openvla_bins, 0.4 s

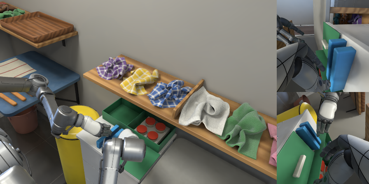R -23 237 954, 35 44 83, -63 -55 56, 59, tips 12 13 134, 25 88 135, 6 88 136, -11 43 71. L -159 197 1097, 52 16 84, -75 -38 54, 14, tips 15 -29 134, 16 -72 135, 7 -47 80, -11 -44 72. Base. Camera 1637, 7 -80 -60

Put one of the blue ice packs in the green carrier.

128 128 128 128 128 128 145 128 128 128 128 128 128 128 128 128 128 128 128 128 131 130 128 128 128 33 128 128 128 128 128 128 128 128 128 128 128 128 128 128 128
